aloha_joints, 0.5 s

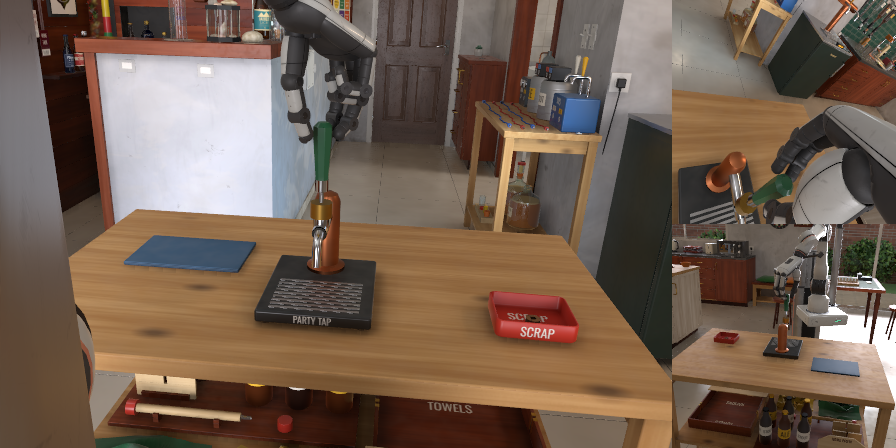R joints 31 5 96 -42 61 30, 539 -356 291, -2 1 -100, 40 -91 -2, 34, tips 22 39 176, 34 94 178, 9 94 178, -14 57 94, -30 55 84. Torso joints 454. Camera -264 -118 443, 89 -30 -34, -31 -95 3
[0.540, 0.079, 1.681, -0.742, 1.058, 0.523, 0.25, 0.022, 0.039, 0.176, 0.034, 0.094, 0.178, 0.009, 0.094, 0.178, -0.014, 0.057, 0.094, -0.030, 0.055, 0.084, 0.454]

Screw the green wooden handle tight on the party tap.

[0.707, 0.048, 1.718, -0.121, 0.864, -0.403, 0.25, 0.021, 0.040, 0.176, 0.034, 0.094, 0.178, 0.009, 0.094, 0.178, -0.014, 0.057, 0.093, -0.030, 0.055, 0.084, 0.454]
